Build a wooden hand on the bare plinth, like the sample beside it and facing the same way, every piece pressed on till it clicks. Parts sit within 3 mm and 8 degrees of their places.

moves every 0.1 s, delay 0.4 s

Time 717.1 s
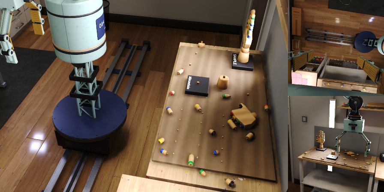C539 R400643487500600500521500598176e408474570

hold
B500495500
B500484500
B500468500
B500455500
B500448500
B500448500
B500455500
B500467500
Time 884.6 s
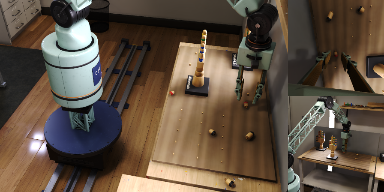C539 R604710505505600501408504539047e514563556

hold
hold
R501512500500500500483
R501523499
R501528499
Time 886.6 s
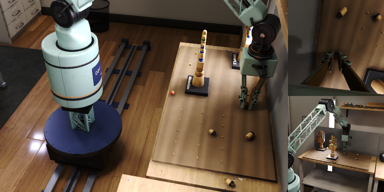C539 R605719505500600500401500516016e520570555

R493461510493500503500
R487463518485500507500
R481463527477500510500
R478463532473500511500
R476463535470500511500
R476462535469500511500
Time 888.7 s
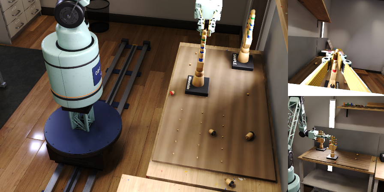C539 R562662553480502402402500520016e523554631

R500503500499500500500
R500505500
R500505500
R500505500
R500505500
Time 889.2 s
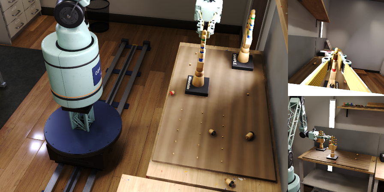C539 R561663552478502402402500522016e526556630

R500506500
R500506500
hold
hold
R500502499
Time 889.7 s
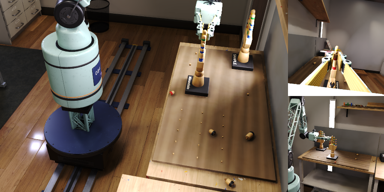C539 R561666552478501402402500522016e528559630

R500501499
R500500500
hold
hold
R500500500500500500513
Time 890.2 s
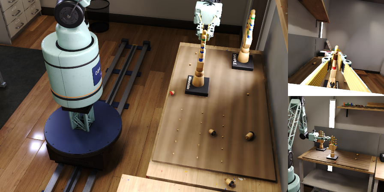C539 R561666552478501402402500522016e528559630

hold
hold
hold
hold
hold
R500500501
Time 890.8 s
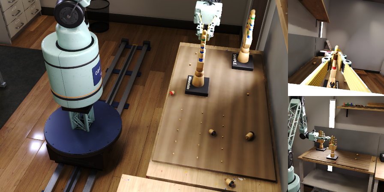C539 R561666552478501402402500522023e528559630

R501500507
R502500514501500499500
R501502520501502495500
R496503521501506489500
R489507516502511481500
R482509510503515474500
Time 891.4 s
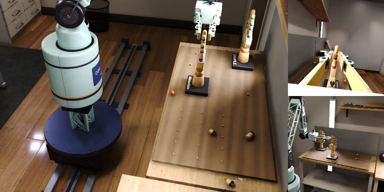C539 R562666554478501402402500522029e528559631

R479512505503517470500
R479513503503519469500
R479514500502520469500
R480513497502521469500
R481513494502521469500
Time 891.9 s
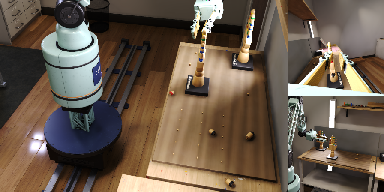C539 R557669562465512407412529537029e527558634

R481513491502521470500
R481514490501522470500
R482514490501523471500
R483513489501523471500
R484512489501523472500
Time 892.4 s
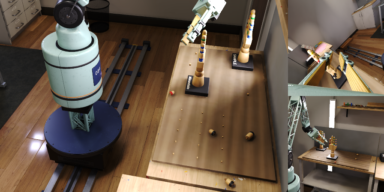C539 R546676562449538423458567561029e520550625

R484512490501524473500
R486512490501524473500
R487512490501525474500
R487512490501526475500
R489513489501528476500
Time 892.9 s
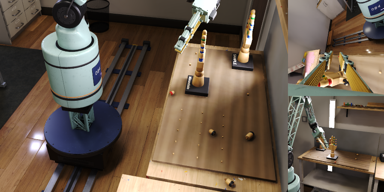C539 R536684556449567446529572563029e504537609

R490512488501528477500
R492513486501529478500
R493513485501530479500
R495514484501530480500
R497514483501531482500
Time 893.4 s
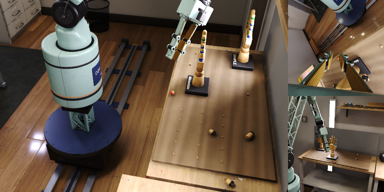C539 R530690551460585466577551538029e491530600

R500515482502532484500
R503516480503532485500
R504516479503533487500
R505517478503533488500
R505516479503531489500
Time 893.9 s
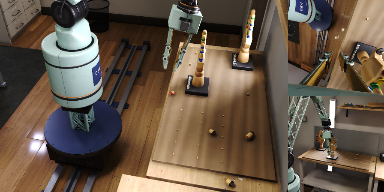C539 R528698543478596484597520486029e478525589

R505514481503528490500
R504511486502521492500
R502507491501514495500
R501503496500507497500
hold
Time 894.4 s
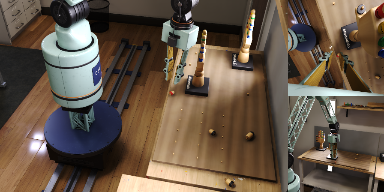C539 R530707531495600499572502430029e476529573

hold
hold
hold
R500511501
R500522502
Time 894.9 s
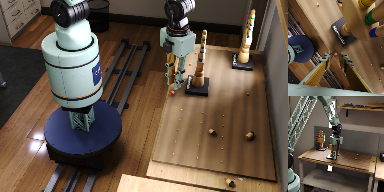C539 R531709528500600500562500421029e475529570

R500527501
R499521500
R500512499
hold
hold
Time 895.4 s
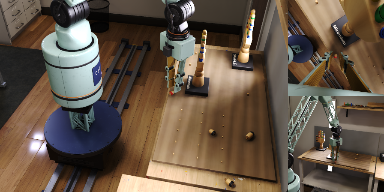C539 R531716529500600500562500421029e479533567

hold
R500500501500500500470
hold
R500500500
hold
hold
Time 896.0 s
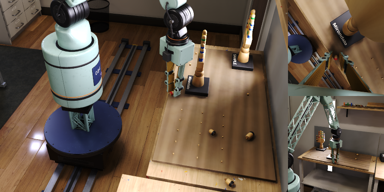C539 R531719528500600500562500421029e481534566

hold
hold
hold
R500487500
R500474501500498501500
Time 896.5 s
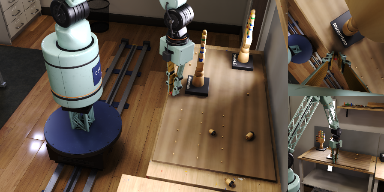C539 R531719528500600500562500421014e481534565

R499465506499490503500
R499466511498481506500
R498466516497472509500
R497469517497468511500
R498472517497467513500
R499474515498467514500
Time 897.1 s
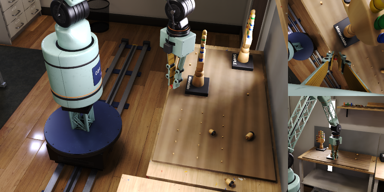C539 R530709530498600499569500428014e476530570

R500474515498467516500
R501475515498468517500
R503476515499468518500
R504477514499469519500
R505479513500470521500
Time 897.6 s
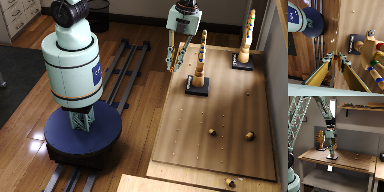C539 R529693538482598488596515477014e473524585

R506481512500471522500
R507482510500472523500
R508483509500472524500
R509485509501473526500
R511485508501474527500
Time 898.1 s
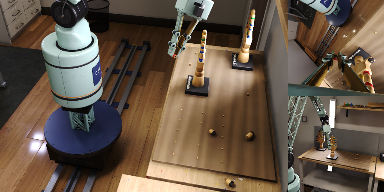C539 R531681546464589471584544530014e479524596

R511485508500475527500
R512485509500476527500
R513486510500476528500
R514486510500477529500
R514485509500477530500
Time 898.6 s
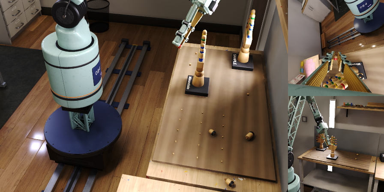C539 R536672550448570452535569563014e493531604

R514485509500478530500
R515485508500478530500
R517486506499479530500
R518487503499479530500
R520488500499479530500
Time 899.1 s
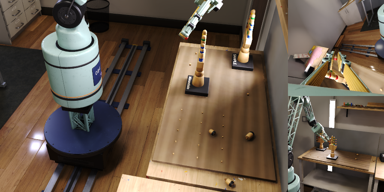C539 R543663555444545430471569567014e507539615

R522488498498479530500
R523490497498480530500
R522494497498482528500
R519498496498485524500
R513504494498489516500
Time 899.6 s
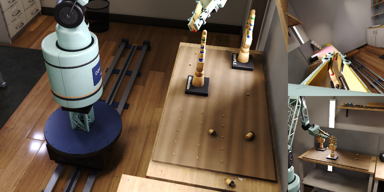C539 R553655556460517410416533543014e516547627

R507509492499494508500
R502508494
R500503498500499501500
hold
R500500500
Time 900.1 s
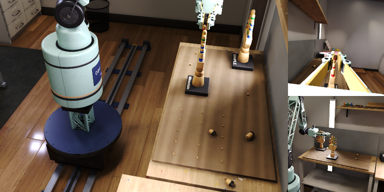C539 R561655554477503403403501523014e520550630

hold
R500502500
R500503500
R500504500
R500505500
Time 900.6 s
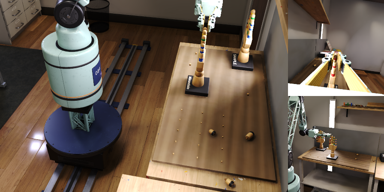C539 R561656552479502402402500521014e521552630

R500506500
R500507500
R500508500
R500509499
R500508499
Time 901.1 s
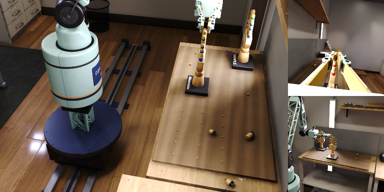C539 R561658553479502402402500521014e522553630

hold
R500501500
R500499499
hold
R500499500
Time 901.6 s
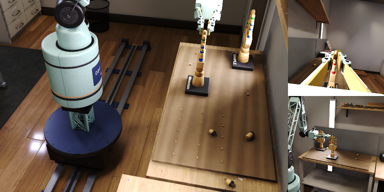C539 R561660553479501402402500521014e524555630

hold
hold
R500499500500500500519
hold
hold
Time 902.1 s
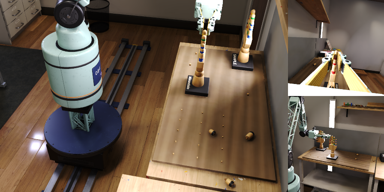C539 R561660552479502402402500521014e523554630

hold
hold
hold
R500500501
R501500507
R504501513
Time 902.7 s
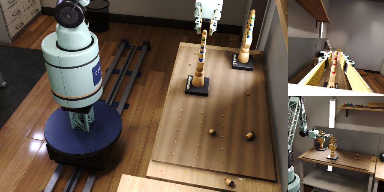C539 R561659552479502402402500521034e523554630

R509503518502501499500
R516506517505502498500
R527513504511504495500
R537522486517506493500
R535528466523507491500
R528529453525507490500
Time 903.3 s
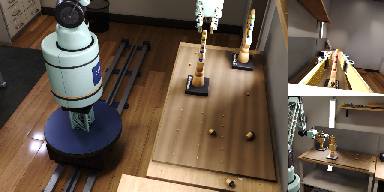C539 R564660558478504403402500522034e523554633

R518528445525507489500
R514528442525506488500
R511526441523506488500
R512525440522506488500
R514527440521506488500
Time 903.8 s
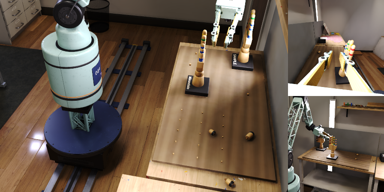C539 R579672545467539414407504537034e525555621

R512525440520506487500
R512525442520505486500
R512524442519505486500
R512523442519506486500
R512524443518506486500
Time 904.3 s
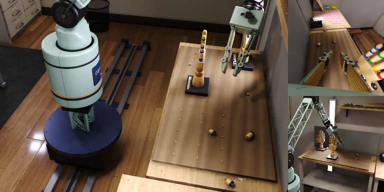C539 R586687515467574441415503552034e522555592

R511523443517506485500
R511522444517506485500
R511520447516505486500
R510519453514505487500
R507514465510504489500
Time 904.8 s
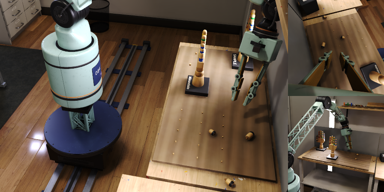C539 R592699486479594474423501564034e518564562

R504510476506502491500
R502504488
hold
hold
hold
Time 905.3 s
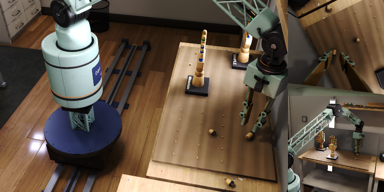C539 R597708462498600500429498571034e514581533

R500512500
R499522500500501500500
R500528500
R500522500
R500512500
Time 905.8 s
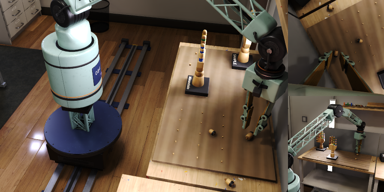C539 R597709461500600500429500571034e513580532

hold
hold
R500500500
hold
hold
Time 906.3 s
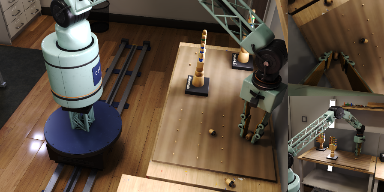C539 R597719461500600500430500571034e515585530

R500500500500500500466
hold
hold
hold
hold
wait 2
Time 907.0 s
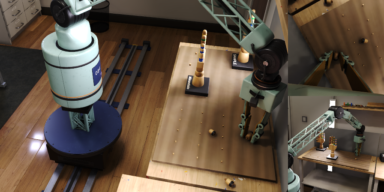C539 R597719461500600500430500571025e515585530

hold
R500488500
R500476502
R497470510497499502500
R495474520494497505500
R491479536489495510500
R489481548485494513500
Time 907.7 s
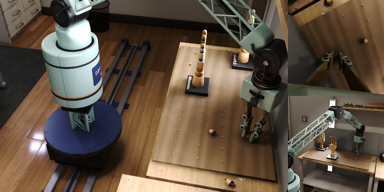C539 R597716461500600500430500571018e514582531

R487483556482493514500
R487483557481493513500
R487484558482493513500
R487485559483493512500
R487485559483493512500
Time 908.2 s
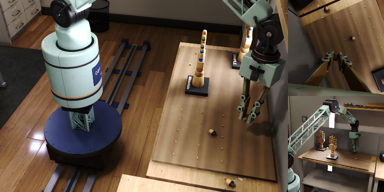C539 R593704477489598483425503566018e515565553

R487484560482493511500
R487484559481493511500
R486485559481493511500
R488485558480493511500
R489484558479493512500
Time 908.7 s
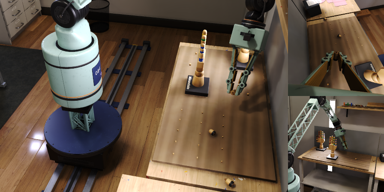C539 R586696508477584451415508553018e517553584

R489484557477493512500
R487485555475493512500
R481487550474494512500
R474490545473495512500
R469496532475497511500
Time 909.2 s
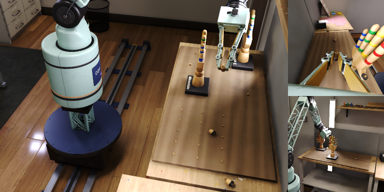C539 R581689535475560424408509538018e521552608

R469501519478498510500
R477507505486501507500
R487511497493502504500
R495510495
R498505498499501500500
